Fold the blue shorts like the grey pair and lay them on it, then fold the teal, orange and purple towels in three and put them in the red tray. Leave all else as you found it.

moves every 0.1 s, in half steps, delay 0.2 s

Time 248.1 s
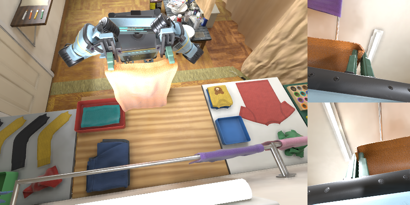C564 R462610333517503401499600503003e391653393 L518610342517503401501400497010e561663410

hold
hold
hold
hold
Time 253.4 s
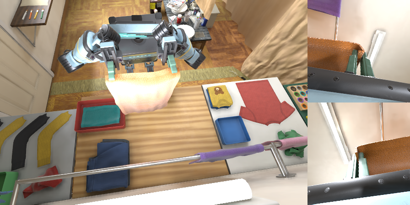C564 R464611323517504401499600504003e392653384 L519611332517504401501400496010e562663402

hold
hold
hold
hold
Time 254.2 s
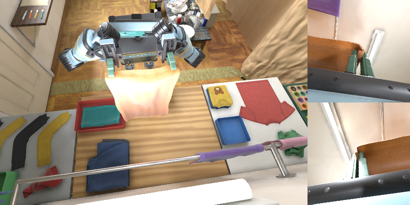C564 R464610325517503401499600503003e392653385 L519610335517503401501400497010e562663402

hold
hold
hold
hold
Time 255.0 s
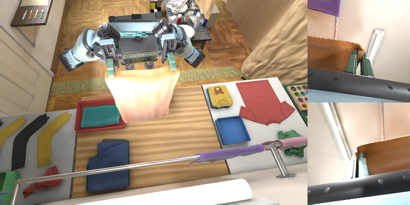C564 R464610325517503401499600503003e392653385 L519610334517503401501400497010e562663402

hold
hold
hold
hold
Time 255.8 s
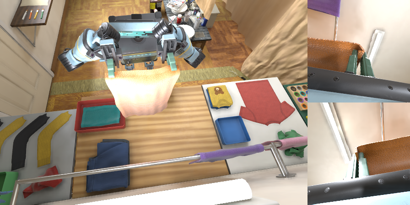C564 R464610325517503401499600503003e392653385 L519610334517503401501400497010e562663402

R510512483 L510514483
R511514481502500501500 L511516481502500501500
R511516476 L515520478
R512518475503500499500 L516522477503500499500
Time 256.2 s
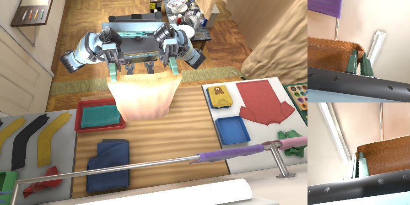C564 R466612321517504401499600503003e394654383 L521613331517504401501400497010e564666402

R514522471503500499500 L516524472
R514524471 L517528471503500499500
R515528470503500502500 L517530471
R514530467504500500500 L516534468503500502500
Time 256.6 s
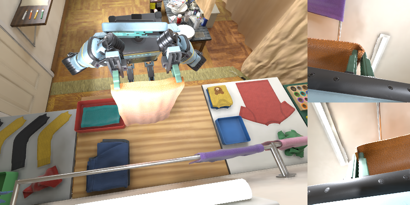C564 R469617316517505402499600505003e396656382 L525618325517505402501400495010e565669401

R514534464504500500500 L515538465504500500500
R512536463504500500500 L516542463504500500500
R510540462506500501500 L512544463504500500500
R509542461506500501500 L510546462506500501500
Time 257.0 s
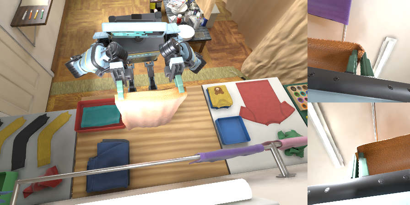C564 R472624308517508402499600508003e399659379 L528626318517508402501400492010e567674400

R508546458506500501500e507516492 L508548458506500501500
R506550457509500501500 L507554456508500502500
R506554457509500501500 L508556458508500502500
R506554462509500501500 L507556465509500501500
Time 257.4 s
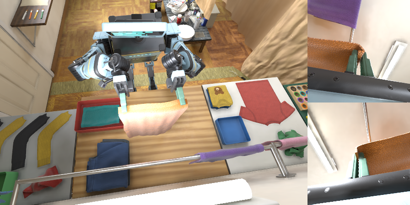C564 R474633300516513402498599513003e401663377 L530636309516513402502401487010e567679399

R503554474510500503500 L505554475509500501500
R502554489510500503500 L502554489511500502500
R497552512509500501500 L497552512510500503500
R493548533509500501500 L494548534508500502500
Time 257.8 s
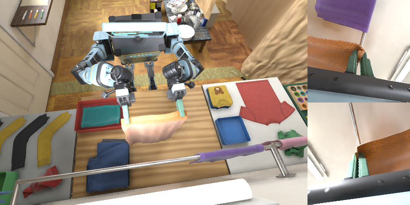C564 R475645293516520403496598520003e403668375 L531648302516520403503402480010e566684398

R490534550511500502500 L493534549511500502500e523514508
R490522557514500503500 L490520557513500501500e518500508
R491512564515500502500 L490512561515498502500e511494504
R488514565517500503500e481486510 L489514563515498502500e509496505
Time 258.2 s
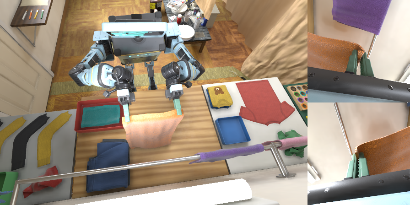C564 R474654301516527405496596526003e399672375 L530657310516527405505404473010e570690399

R489516563517500503500 L490514561515500502500
R489514563517500503500 L491514560517500503500
R491530560519500504500 L490530557519500504500
R490532557519500504500 L489530556519500504500
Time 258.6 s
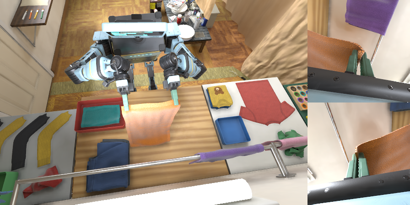C564 R471657314516537409494593537003e394669376 L528660324516537409506407463009e573688400

R490536554521500503500 L490534554521500503500e512488507
R491536552521500503500 L492534551521500503500e523478513
R494524534514500503500e496496502 L495520532e515480511
L498508511
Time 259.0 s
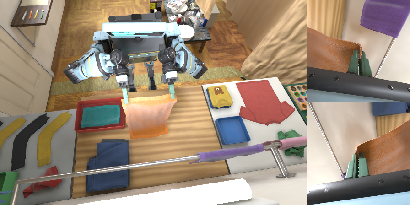C564 R469664327515550415492586550003e392670377 L526666336515550415508414450005e574688400

L500502500502500501500
hold
L500498500
hold
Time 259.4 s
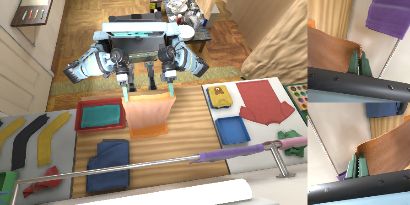C564 R469666330514554417491584553003e391669377 L525669338514554417509416447005e576686402

L499498502
L497498501
hold
hold
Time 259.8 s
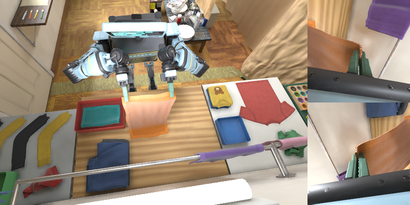C564 R469666330514554417491584553003e391669377 L525668339514554417509416447005e576686402

hold
hold
hold
hold
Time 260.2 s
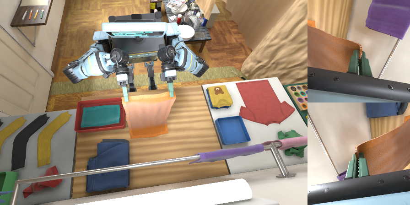C564 R469666330514554417491584553003e391669377 L525668339514554417509416447005e576686402

hold
R497518521509500501500e500502500 L497516521509500501500e511488509
R493536544517500503500 L493534544517500503500e522476515
R491544555521500503500 L492540553520500505500e525470521
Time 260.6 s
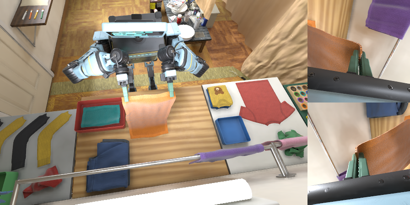C564 R469666330514554417491584554003e391669377 L525669339514554417509416446005e576686402

R491544552523500504500e486486508 L492542551523500504500e522472522
R491548548523500504500e481472517 L492546546523500504500e521474519
R492546546523500504500e483480513 L492548546521500503500e521476519
R492548546523500504500e491498504 L492546546521500503500e520474521
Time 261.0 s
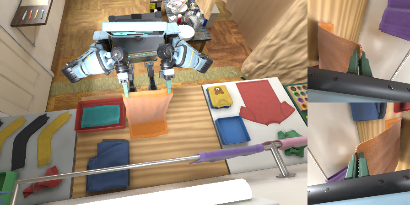C564 R467675341513566426489575565003e389669378 L523678350513567427511425434005e581680405

R493550544521500503500e491500504 L493548544523500504500e519474520
R493554544521500503500e489494507 L492550542523500504500e519476520
R492552546523500504500e491500504 L492552542522500506500e516476521
R492552546523500504500 L491552543522500506500e515472522
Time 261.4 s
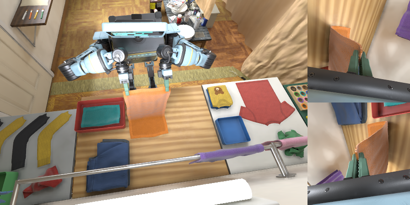C564 R465686351511577438487563576003e386667380 L522688359511578438513437423005e585675410

R493552544523500504500 L493550544523500504500e514476520
R492550546523500504500e497510498 L492548546523500504500e507494508
R491548548525500505500e493498505 L492548546525500505500e504512498
R493548549526500503500e494498503 L491546548526500503500e503518495
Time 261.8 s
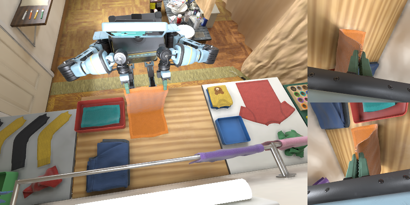C564 R463697361508587451485550586003e384668380 L520699369509587451515450414005e588670414

R493546549526500503500 L492544551526500503500e503518495
R492546551528500504500 L492546551526500503500e503520495
R491544552528500504500 L492544551527500506500
R492544553528500504500 L489542551527500506500
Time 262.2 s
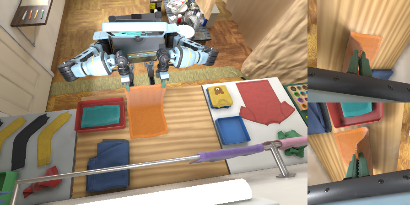C564 R462707372506595468484533593003e383669380 L518709379506595468516467407005e589673414

R492544553528500504500 L491540552528500504500
R491540552527500506500 L492538551528500504500
R490536550527500506500 L493536549528500504500
R491534548525500505500 L492532546525500505500
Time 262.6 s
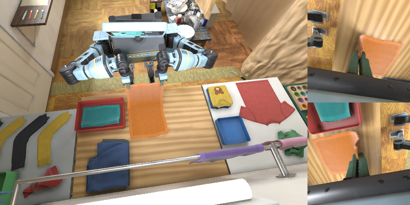C564 R460717383502599487483513598003e383674378 L516718391502599487517487402005e589678412

R493532544524500502500 L491530543523502504500
R494526543521500503500 L492526542521500503500
R494522538521500503500e499514497 L492524537521500503500e502514497
R493522535519500504500 L494520534519500504500
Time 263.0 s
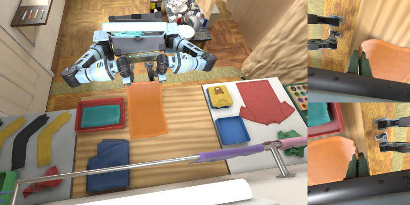C564 R458724393499600505483495598003e383680377 L514725401499600505517505402005e590683412

R494520534517500503500 L495516532517500503500
R496516530517500503500 L495514529516500504500
R495514525515500502500 L495514525514500503500
R497512521512500503500 L497512521512500503500
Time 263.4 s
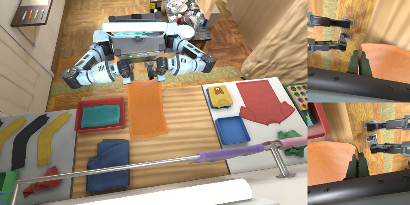C564 R457728401497598518483481597003e383683377 L513729408497598518517519403005e590686411

R496510519511500502500 L496510519511500502500
R497508517509500501500 L498508515509500501500
R497506512506500501500 L497506512506500501500
R498504508
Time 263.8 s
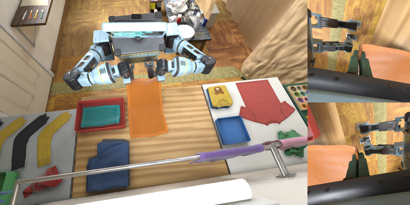C564 R456730405496596527484473595003e383686376 L512731412495596527516527405005e590690411

hold
R500500500
hold
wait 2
L500502500
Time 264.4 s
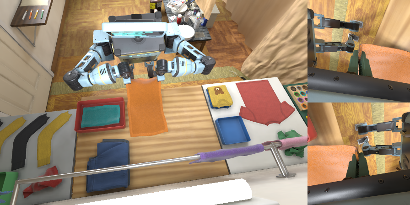C564 R456731407495596529484471594003e383687376 L512732413495596529516529406005e591691411

L501502498
hold
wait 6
R496500507504500500500 L498500508504500500500
R490500513509500501500 L495500513509500501500
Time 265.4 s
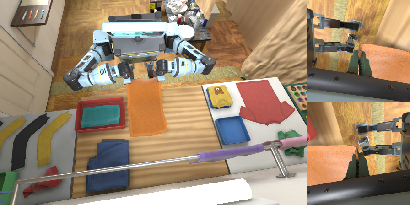C564 R456731407495596529484471594003e383687376 L512732413495596528516529406005e591691411

R487500515511500502500 L491500516509500501500
R485500514510500503500 L489500515509500501500
R487500502504500500500 L493502505
R493502489498500499500 L497506494499500502500
